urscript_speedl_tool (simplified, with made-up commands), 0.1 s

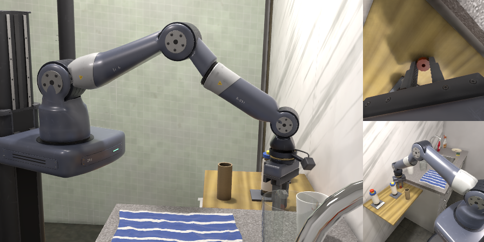R 265 458 1079, 0 100 0, -64 0 -77, 27. Base. Camera 476, 0 21 98, 100 -1 0

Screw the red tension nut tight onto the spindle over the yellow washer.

speedl(in_tool([0.000, 0.000, -0.051, -0.02, -0.02, -0.09]), a=5)
rq_move(229)
set_base([0.000, 0.000, 0.00])
